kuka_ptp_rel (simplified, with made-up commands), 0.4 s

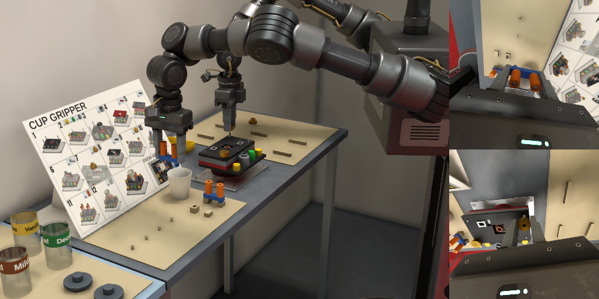R joints 123 5 -131 98 -49 28 -159, 530 -95 116, -1 0 -100, -34 -94 0, 25. L joints 115 9 -133 59 -68 40 21, 662 219 150, 0 0 -100, 88 -47 0, 55. Torso joints 664. Base. Camera 455 1579 728, 5 -92 -38, -100 -5 0

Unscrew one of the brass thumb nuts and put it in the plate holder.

R: PTP_REL {A1 1.64, A2 4.66, A3 4.93, A4 5.27, A5 -5.13, A6 -1.02, A7 24.69}
R: GRIP(14.2)
L: PTP_REL {A1 -0.07, A2 -0.17, A3 -0.14, A4 -0.30, A5 0.00, A6 0.19, A7 -0.12}
L: GRIP(48.6)
